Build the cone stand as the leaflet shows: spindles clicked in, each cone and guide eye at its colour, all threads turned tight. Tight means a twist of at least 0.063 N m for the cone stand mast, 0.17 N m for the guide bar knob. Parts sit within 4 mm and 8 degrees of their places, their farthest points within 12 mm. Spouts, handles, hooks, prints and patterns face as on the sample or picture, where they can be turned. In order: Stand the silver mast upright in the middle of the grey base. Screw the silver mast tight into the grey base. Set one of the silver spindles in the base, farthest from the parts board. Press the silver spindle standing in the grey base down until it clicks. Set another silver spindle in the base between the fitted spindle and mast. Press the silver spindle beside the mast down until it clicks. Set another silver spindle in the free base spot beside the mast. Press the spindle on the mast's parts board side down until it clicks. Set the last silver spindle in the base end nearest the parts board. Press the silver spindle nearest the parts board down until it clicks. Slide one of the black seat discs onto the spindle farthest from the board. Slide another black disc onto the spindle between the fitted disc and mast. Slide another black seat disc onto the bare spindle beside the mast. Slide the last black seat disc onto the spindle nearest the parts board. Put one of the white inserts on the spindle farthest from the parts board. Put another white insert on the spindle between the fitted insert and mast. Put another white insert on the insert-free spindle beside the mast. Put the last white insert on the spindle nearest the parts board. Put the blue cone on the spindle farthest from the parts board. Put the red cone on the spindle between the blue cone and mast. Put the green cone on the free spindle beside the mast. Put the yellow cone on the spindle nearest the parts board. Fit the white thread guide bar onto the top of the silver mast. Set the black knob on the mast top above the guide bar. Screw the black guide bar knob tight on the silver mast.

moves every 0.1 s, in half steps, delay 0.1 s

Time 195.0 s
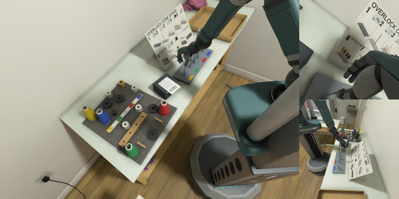C557 R529682433501600498440502580026t515525625i521567625m504567625e574551379

hold
R500508500t499498500
R500506500
R502504501
R501502498t500499500
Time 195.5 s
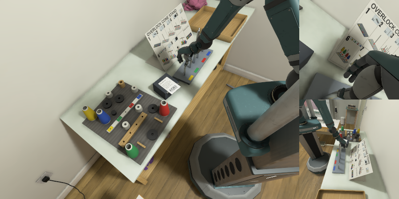C557 R529681432501600499440501580026t515525625i521567625m504567625e574551379

R501500498
R501490498t500486499i500512500m500512500
R501472498t500473498i500522500m500520500
R498454493502498501500t500478499m500519500
R493444485500496500500t500490500
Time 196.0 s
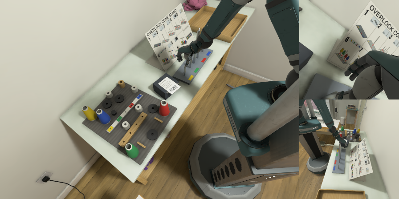C557 R529679432500600499440501580048t515514625i521578626m504577625e575549378

R484446467500494500500
R475452449500488500500t500502500
R467464430500484500500
R460476414500480500500
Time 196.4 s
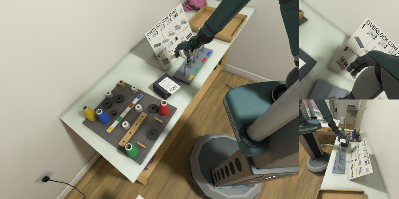C557 R526667426500600500436500577070t515504625i521589625m504588625e578541369

R453488408500478500500
R452496405500478500500
R453500403500476500500
R451502403500476500500
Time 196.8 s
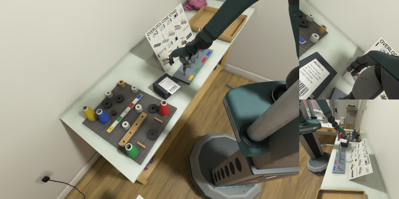C557 R517664407500600501424500565069t515505624i521589625m504588625e577537359

R451504403497476501500
R452504401497476501500
R452504401500474500500
R452504401500474500500
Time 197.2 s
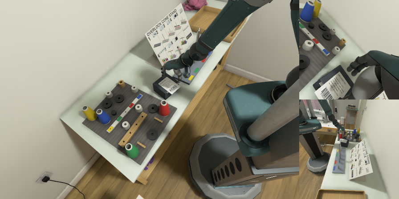C557 R508664387500600500414500550069t515505624i521589625m504588625e573536352

R453506402499476502500
R453508402499476502500
R452512401498476499500
R452516401498476499500
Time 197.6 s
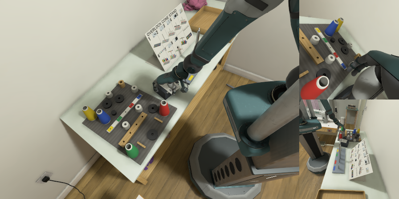C557 R498666366500600501406499533069t515505624i521589625m504588625e568537345

R455522402499476502500
R457528405499476502500
R458538407500478500500
R460548412498480499500
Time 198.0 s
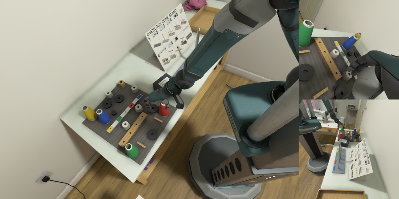C557 R488670346500600501401500515069t515504624i521589625m504588625e560541338

R465558423499484502500
R471568437499488502500
R481574456499492502500
R488574473499494502500
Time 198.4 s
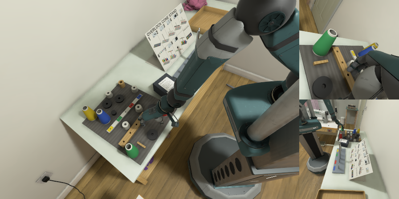C557 R481680332500600501400500504069t515504624i521589625m504588625e549551332

R494564485
R500548494
R501530498
hold
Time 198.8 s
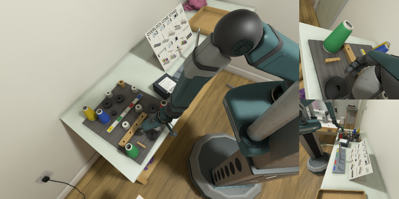C557 R479696327499600500400499500069t515504624i521589625m504588625e540562330

hold
hold
R502502501
R500514500501500498500
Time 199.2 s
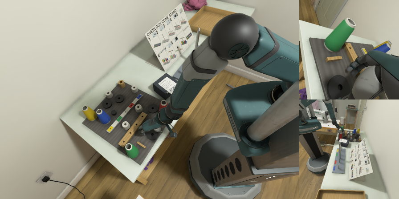C557 R479698327499600500400499500069t515504624i521589625m504588625e539563330

R499524502
R499530502
R502526501
R502516501
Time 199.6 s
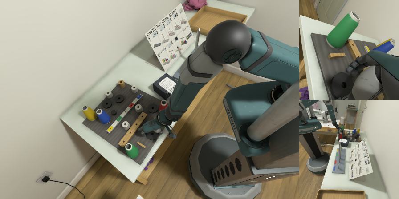C557 R479703327500600500400500500069t515504624i521589625m504588625e537567330

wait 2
Rt501505500i500495500m500495500
hold
Rt500505500
Rt500505500i500495500m500495500
Rt500505500m500495500
